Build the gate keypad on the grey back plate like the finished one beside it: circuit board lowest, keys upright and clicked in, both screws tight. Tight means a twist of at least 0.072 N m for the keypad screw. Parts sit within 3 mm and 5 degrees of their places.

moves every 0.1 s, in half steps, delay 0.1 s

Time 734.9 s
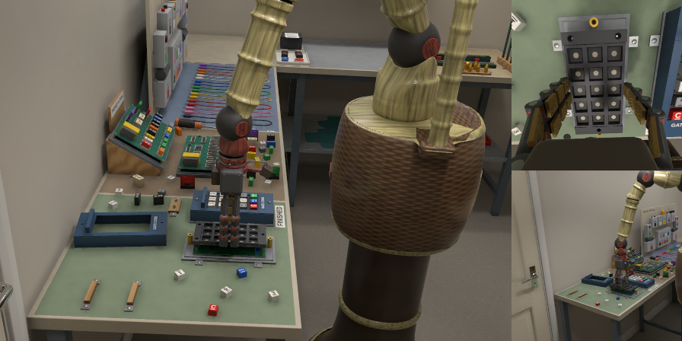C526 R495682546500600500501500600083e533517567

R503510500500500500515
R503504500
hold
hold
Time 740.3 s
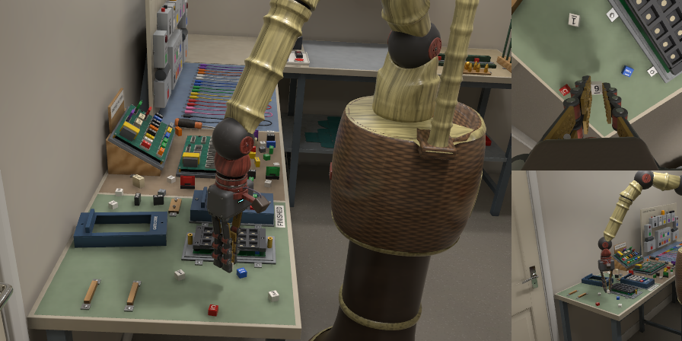C526 R495673507500600499560501580017e541519548

R501494625500450500500
R503496624503450500500
R506498619503452500500
R505498607503456500500
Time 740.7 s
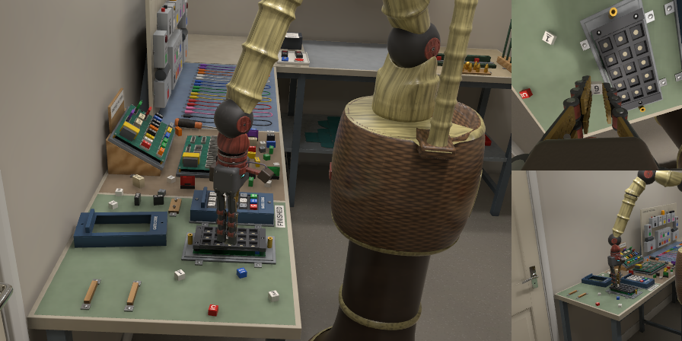C526 R495673532500600499530501595017e538512560

R504498595503462500500
R502502578503468500500
R504510561503476500500
R503518535500486500500
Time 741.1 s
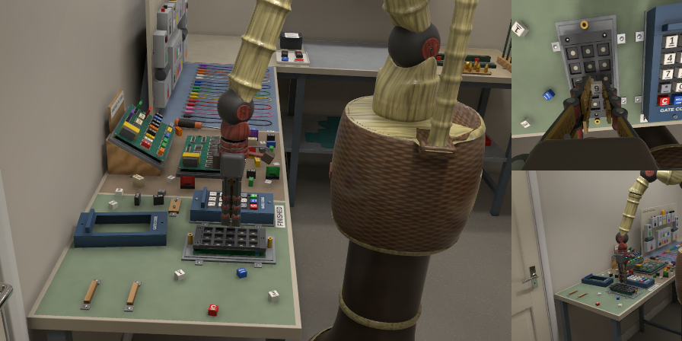C526 R495673550500600500505500600017e536510570

R503520515500494500500
R501514504
hold
hold
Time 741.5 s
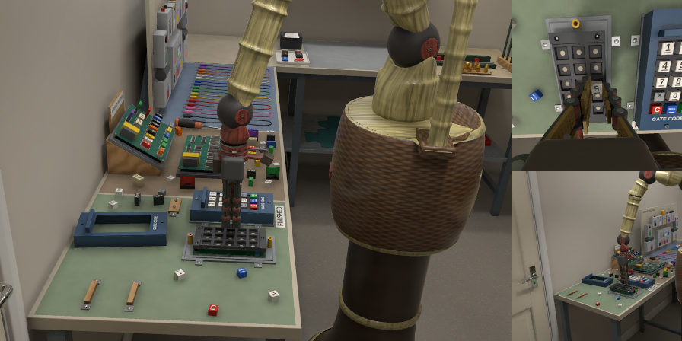C526 R495677552500600500501500600017e534512572

hold
hold
R502504503
R501512502500500500510
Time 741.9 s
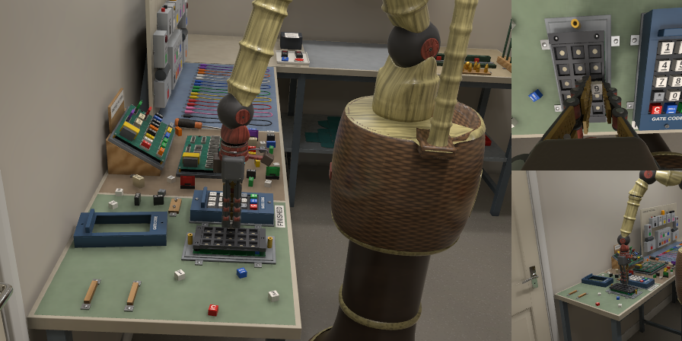C526 R495677553500600500501500600017e534512572

R503516500500500500507
R503514500
R501506502
hold
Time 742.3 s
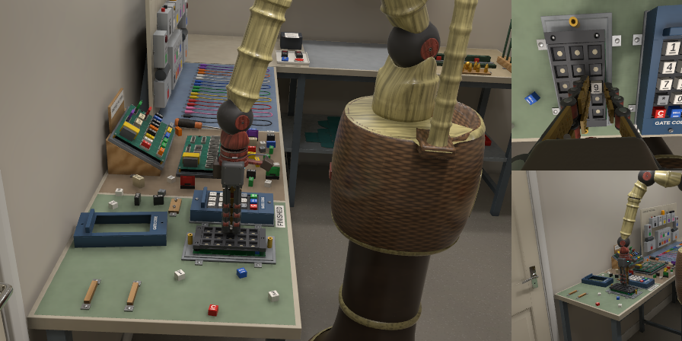C526 R496681553501600500501500600026e532515571

hold
hold
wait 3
R502476496500500500503
R502458486
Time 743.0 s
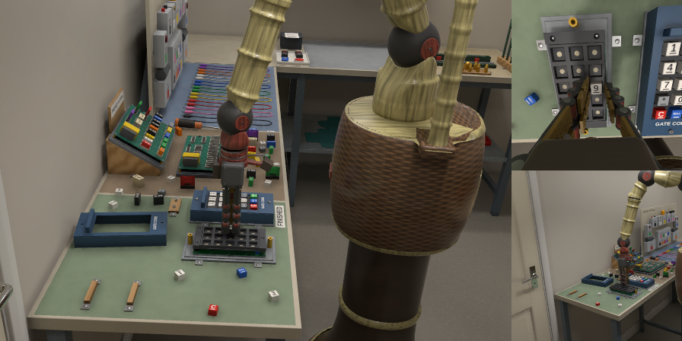C526 R495681553500600500501500600024e532515571

R497458451501502502500
R495480415500506500500
R488494383500508500500
R485498373500508500500
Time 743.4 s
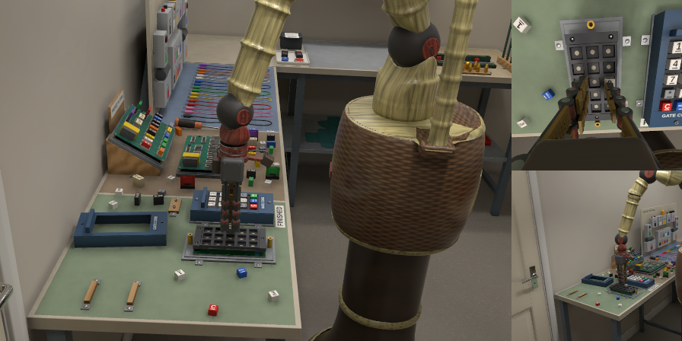C526 R495675544500600500503500600027e536512567

R487496372500506500500
R488494373497508500500
R489494375497508500500
R488496378497508502500
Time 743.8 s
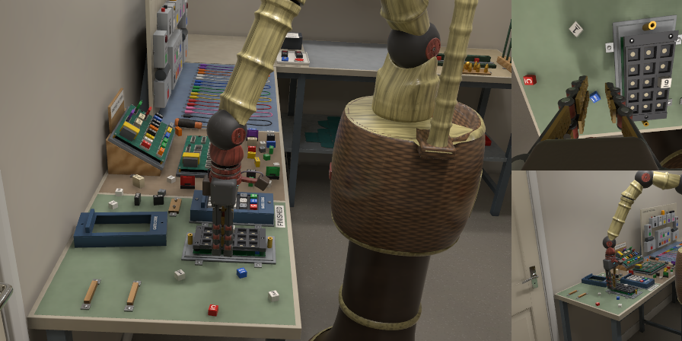C526 R492675518500600501508499600027e537518554

R490496387498506501500
R492498400498506501500
R493506421497504500500
R496516444497504500500
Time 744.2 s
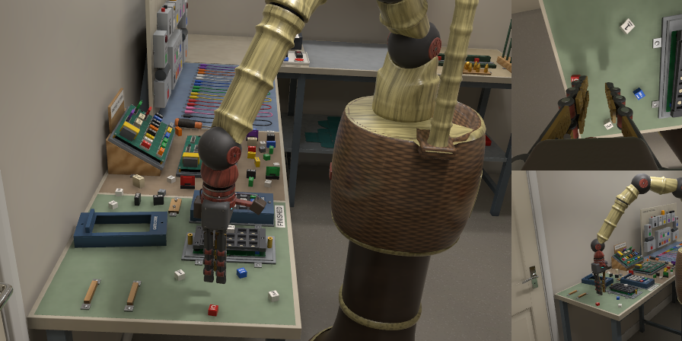C526 R490675494500600501513499599027e539526542

R498524470
R501524487
R503514500
R502504503
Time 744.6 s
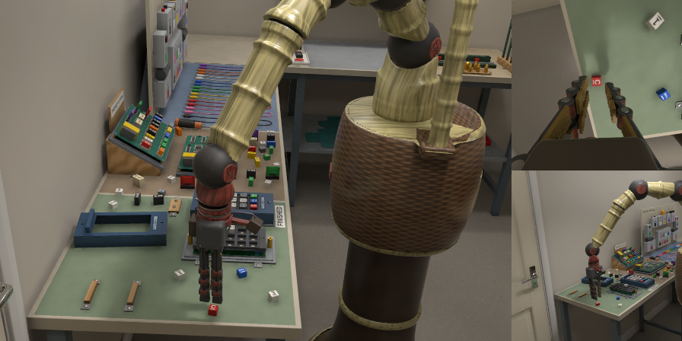C526 R489680486501600501515499599027e538532537

hold
hold
hold
R504508502
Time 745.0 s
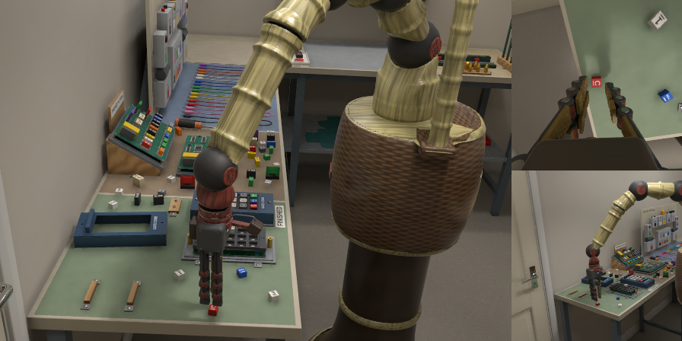C526 R489681486501600500515500599027e538533537

R504520502498502501500
R504530502
R503526500500502503484
R504522502
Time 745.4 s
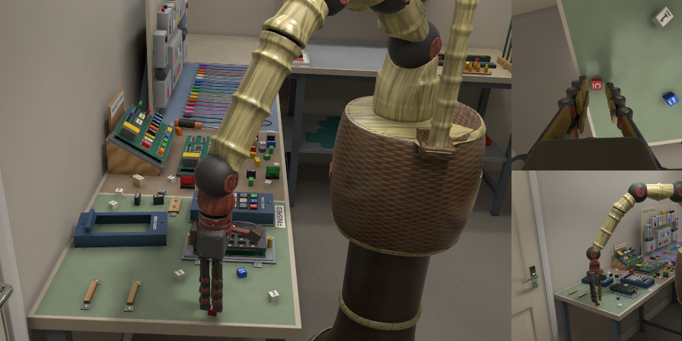C526 R489685486500600500516500599027e537536537

R504514502500500500500
hold
hold
hold
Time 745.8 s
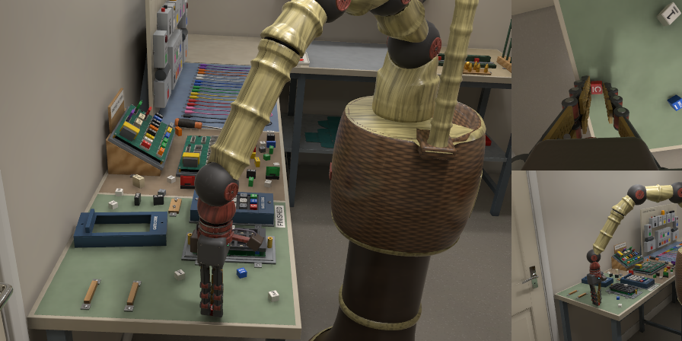C526 R489689486500600500516500599018e536538536

hold
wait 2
R501474502500500500490
R502450503
R504420509498494501500
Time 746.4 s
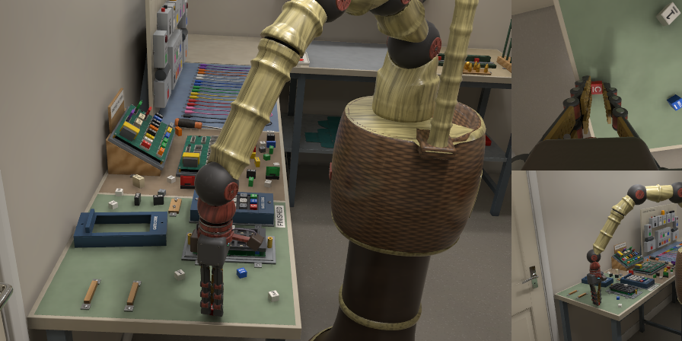C526 R489688486500600500516500599017e537538536

R512414523500480500500
R524434557500446500500
R538470594502412499500
R548494618502392499500
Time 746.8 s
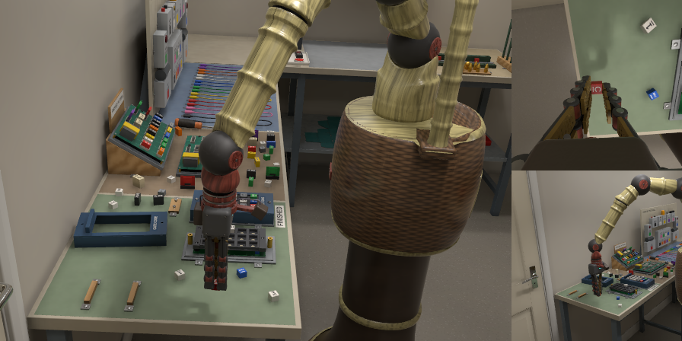C526 R491673491500600499500501600017e540524542

R548496621503388500500
R549496620503388500500
R549498615503390500500
R545498608503398500500
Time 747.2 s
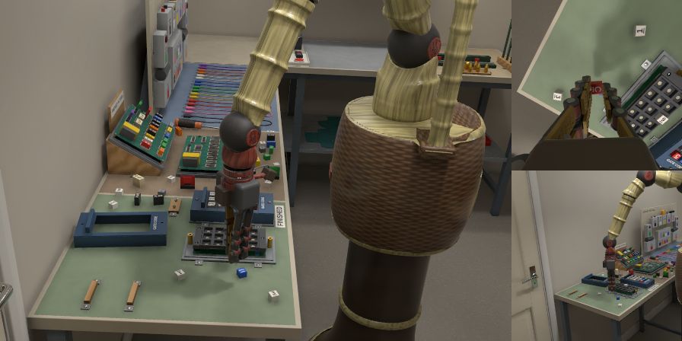C526 R500673514500600499432501573017e543514553

R539498595503408500500
R532502578503424500500
R526508560502440499500
R517516537502464499500
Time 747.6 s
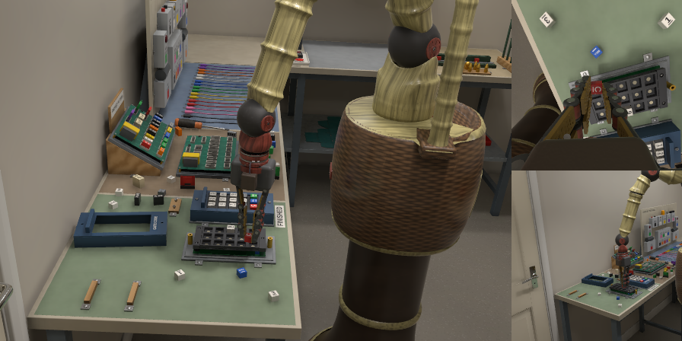C526 R507673534500600499402500518017e544509562

R508522519500484500500
R505516506
hold
Re489502488
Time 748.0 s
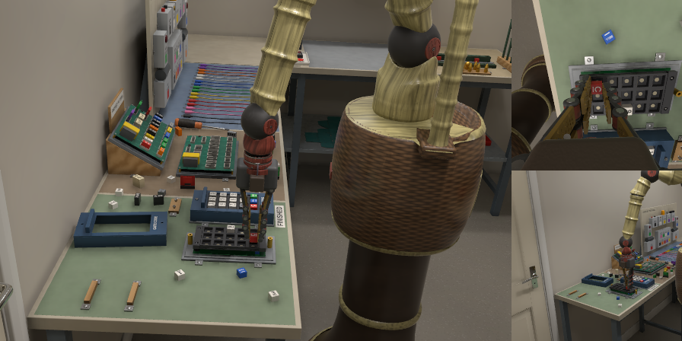C526 R509677539501600500400501501017e542511563

R504496502
hold
hold
R501504502
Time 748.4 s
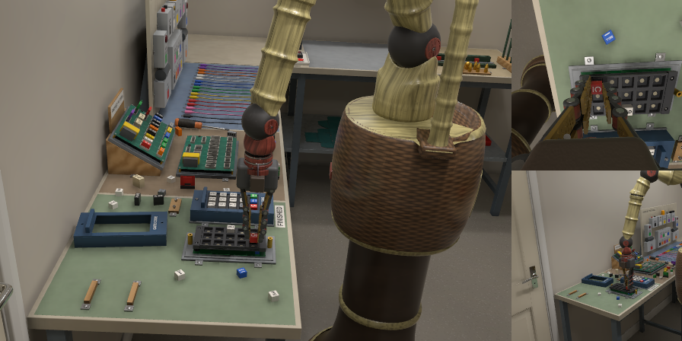C526 R509677539500600500400500501017e542511562

R504510505500500500510
R504514505500500500507
R502512503
R501508502
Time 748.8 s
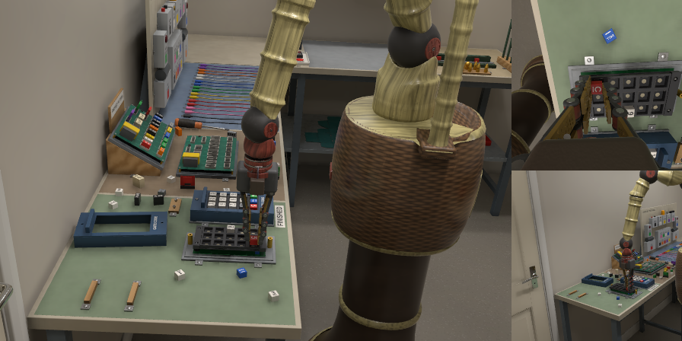C526 R509679539501600500400501501018e541512562

hold
hold
hold
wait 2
R505476496501498502503
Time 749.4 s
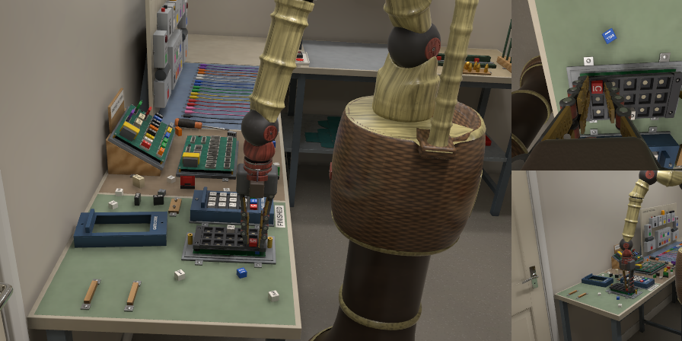C526 R509681539500600500400500502024e540514561

R507458485501494502500
R515458449500484500500
R527478414500474500500
R534494387500468500500
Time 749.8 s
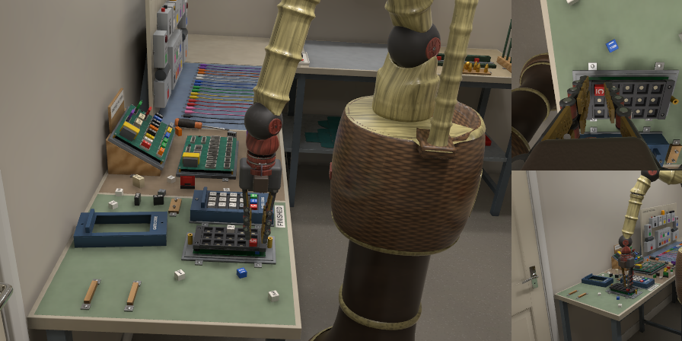C526 R511675533500600500400500494026e544510560

R535498381502466499500
R533496388500466500500
R530498402499470498500
R527506424497476500500
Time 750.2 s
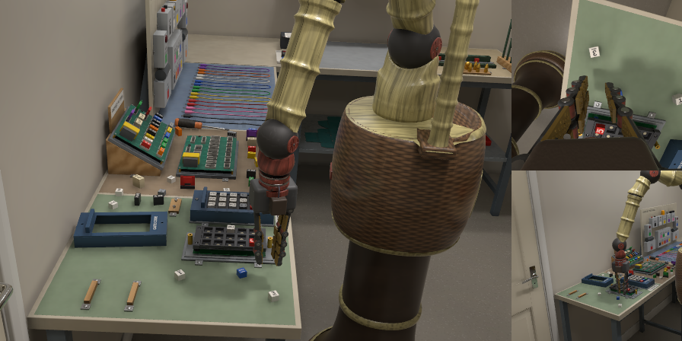C526 R518675510500600502404500472027e550513548

R518516443497482500500
R512524469
R505526486
R503516500
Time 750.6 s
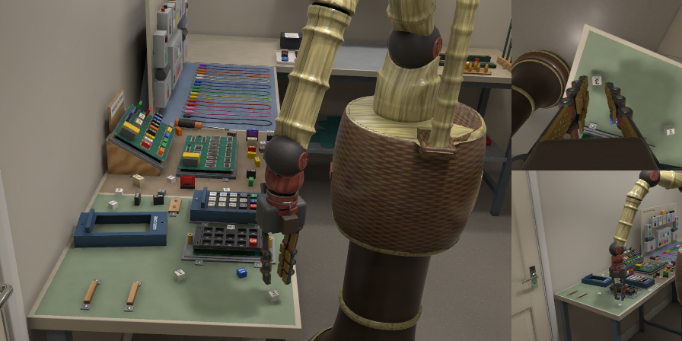C526 R521679499500600501408501462027e553517540

hold
hold
hold
hold
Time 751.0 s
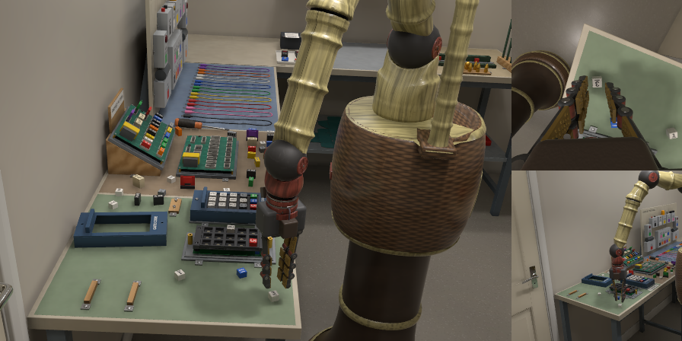C526 R521680500500600501408500462027e552519539

R501510502500498500500
R500522503500496500500
R501532504500496500500
R501528504498498501484
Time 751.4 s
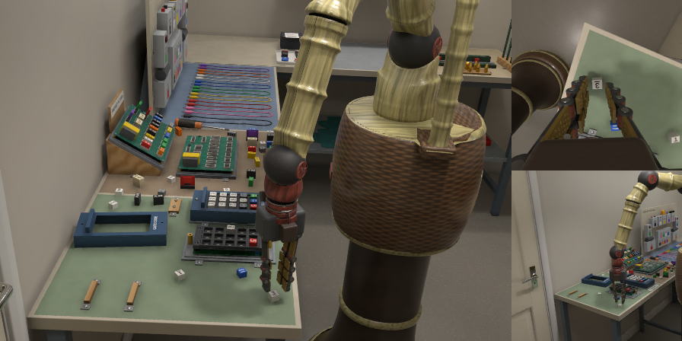C526 R521684500500600501408501460027e551521538

R502520503
R504514502
R503506500
hold
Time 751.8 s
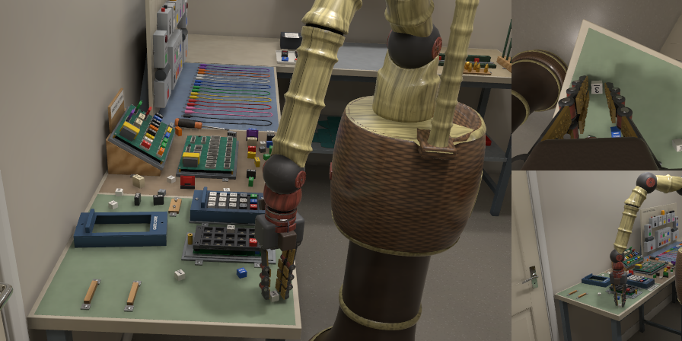C526 R521688500500600500408500460024e550525537

hold
hold
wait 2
R501474502500500500490
R501452502
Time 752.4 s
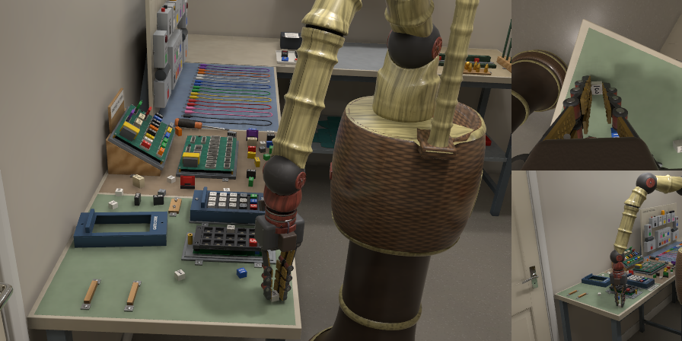C526 R521689500500600500408500460017e550525537

R498424504500496500500
R493418517500490500500
R469434547500472500500
R446466579502454499500
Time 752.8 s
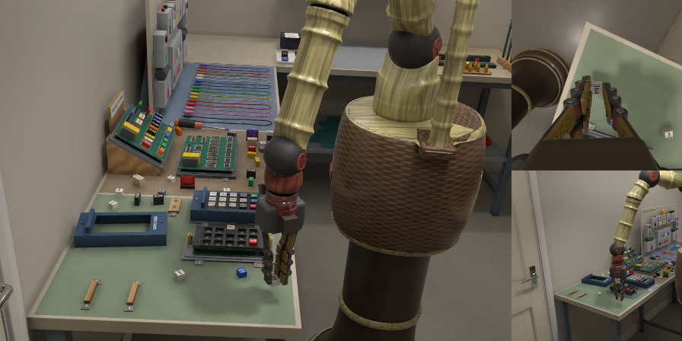C526 R520677501500600500410500457017e553516542

R430492602502442499500
R425498605503438500500
R427498604501436502500
R429496603501436502500
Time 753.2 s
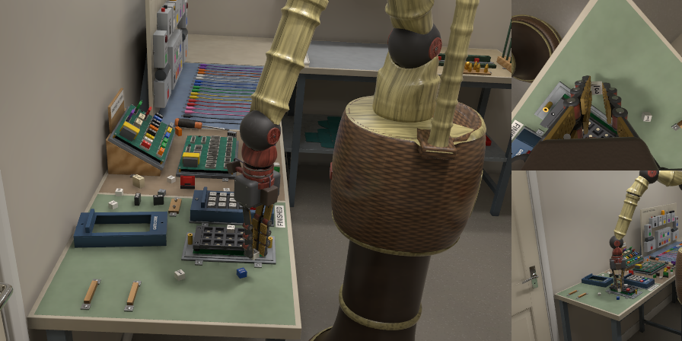C526 R507673518501600500430500428017e545512553

R432496603501438502500
R432498601502440503500
R438498592502444503500
R444498580503450500500
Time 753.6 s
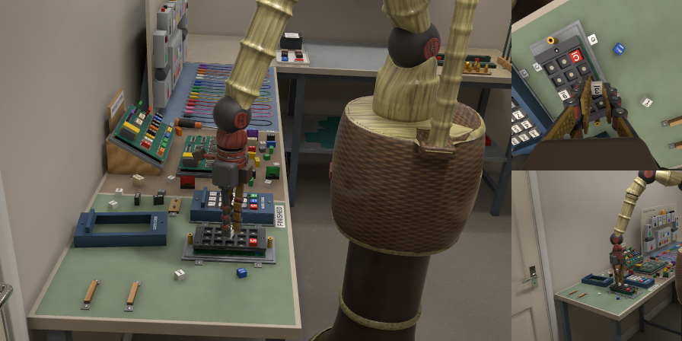C526 R493673538501600499467500406017e536512565

R455502564503460500500
R465508550501468502500
R481518531501480502500
R493520515
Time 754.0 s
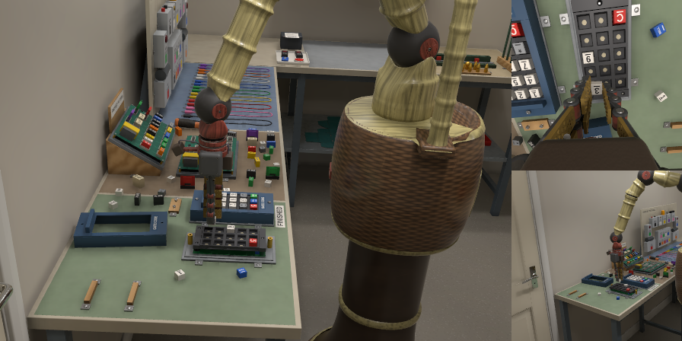C526 R483674551501600500495500400017e530514573

R502516503
R503504500
hold
hold
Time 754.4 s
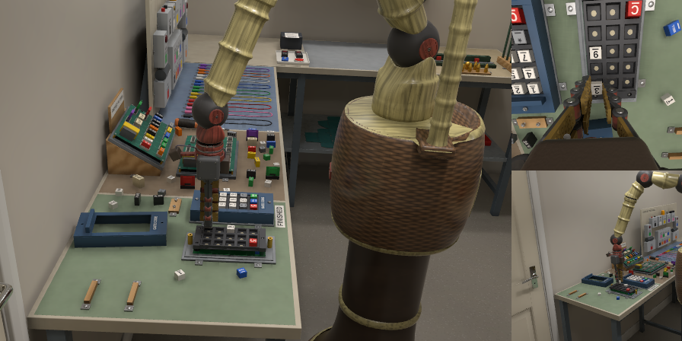C526 R481677553500600501499501400017e528516573

hold
R501504502
R501510502498500501510
R501514502498500501507
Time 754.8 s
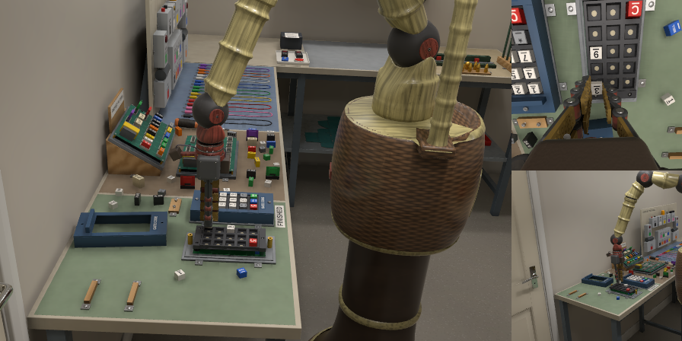C526 R481678553500600500499500400017e528517573

R501512502
R501508502500500500500
hold
hold
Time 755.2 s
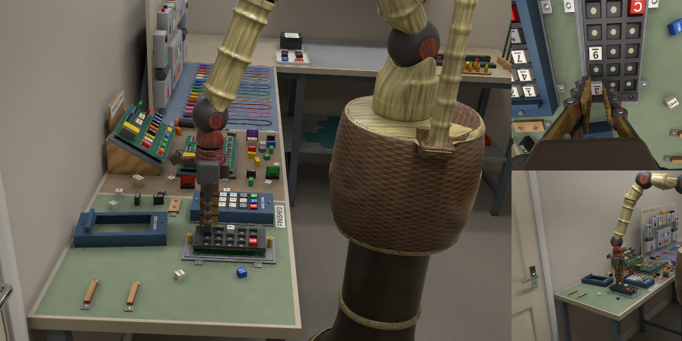C526 R481681553500600500499500400019e527519573

hold
hold
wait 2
R501476504500502500500
R499458513500508500503
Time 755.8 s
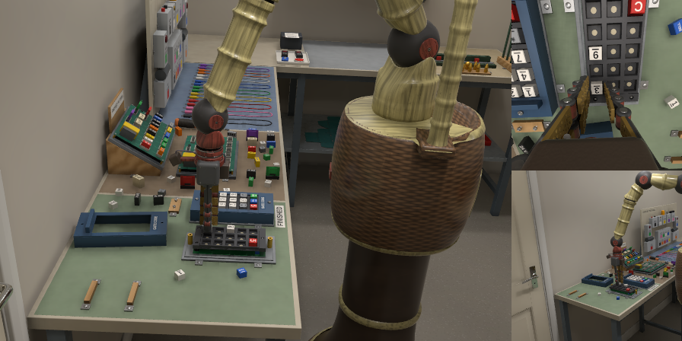C526 R481681553500600500499500400024e527519573

R485458541500532500500
R475478575500558500500
R460490602500578500500
R456496613500586500500
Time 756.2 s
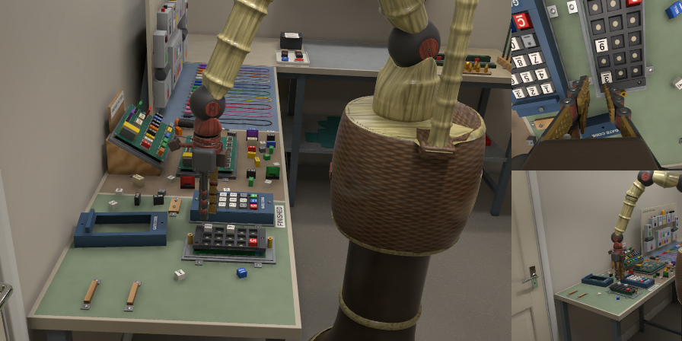C526 R478675560500600500479500402024e527515578

R455498616500590500500
R457498615500590500500
R457496615501590502500
R457496615503590500500
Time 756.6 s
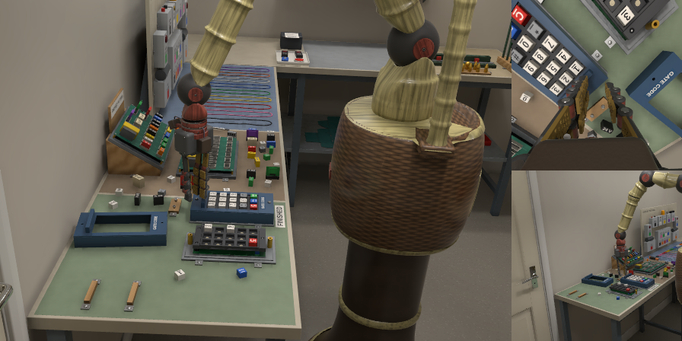C526 R469675582501600499427500432027e522516592

R457496615503590500500
R454496614501590502500
R456496613501588502500
R459498611501586502500
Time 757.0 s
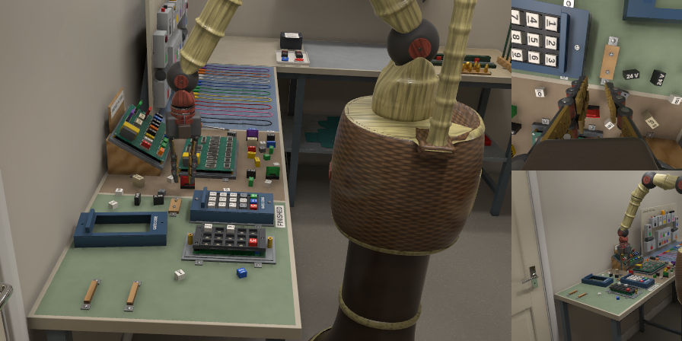C526 R459675604500600499401500488027e518518606

R462496601503578500500
R467498588503568500500
R476508566501552502500
R483518549501538502500
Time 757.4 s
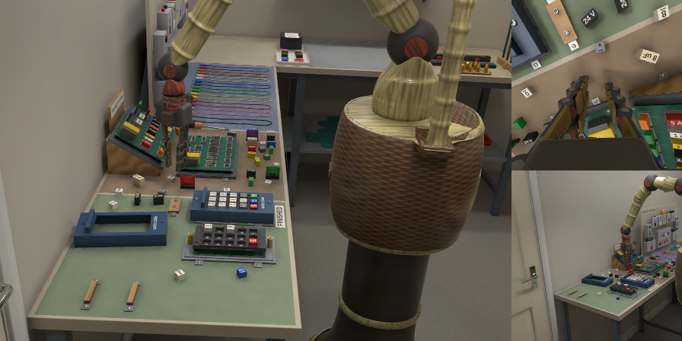C526 R450675624500600500409501541027e515523617

R491526526500522500500
R497522510
R503514500
hold
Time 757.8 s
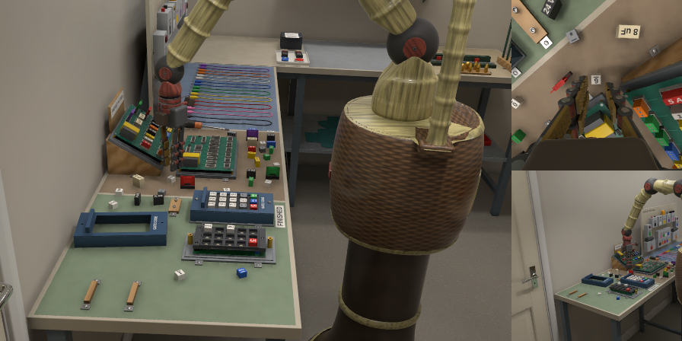C526 R448680631501600499418501558027e512528622

R503496500501500502500
hold
hold
R500510497
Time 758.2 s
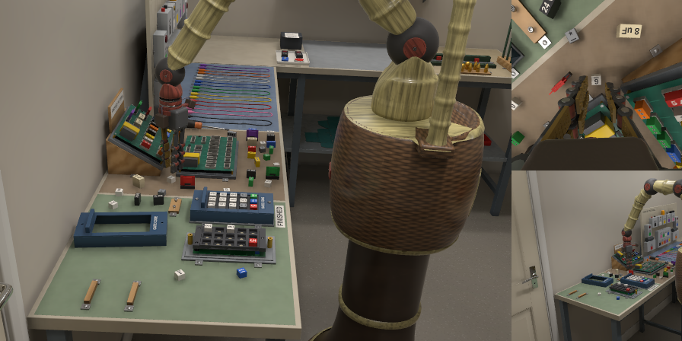C526 R448680631500600500418500557027e512528621

R499524496
R499532496500502500500
R499528498500502500484
R502520499
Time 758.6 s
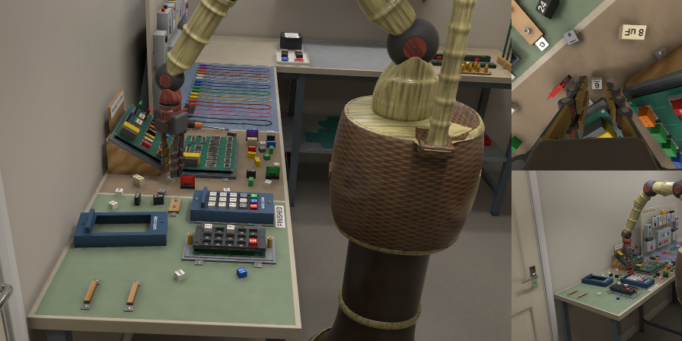C526 R447685630500600500418500558027e511532621

R506516501
hold
hold
R501496502
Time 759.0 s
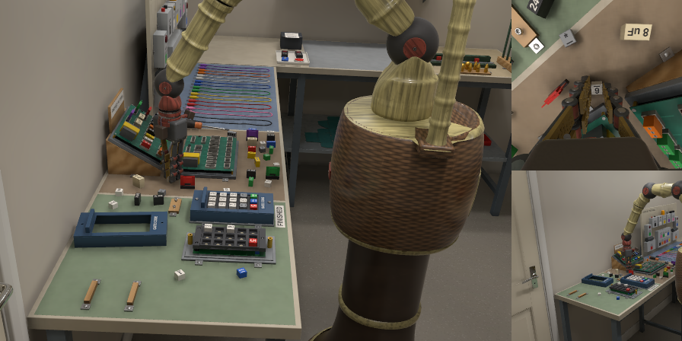C526 R447689630501600500419500558018e509534621

hold
hold
R503498500500500500490
hold
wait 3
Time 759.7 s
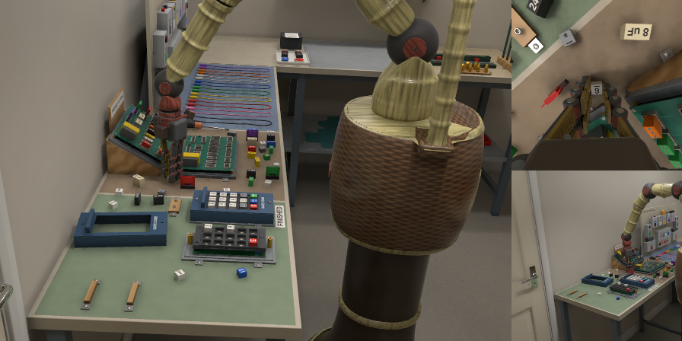C526 R447689630500600500419500558017e509535621

hold
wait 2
R503478500
R503454500
R503426498500496503500
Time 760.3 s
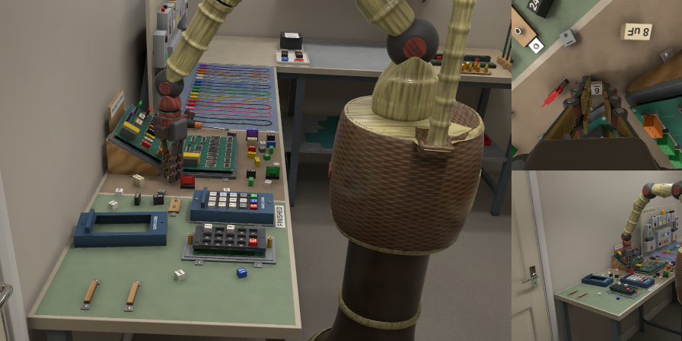C526 R448688630501600500419501558017e510534621

R511418487500490500500
R524434455500464500500
R542464421500438497500
R555490399500418497500
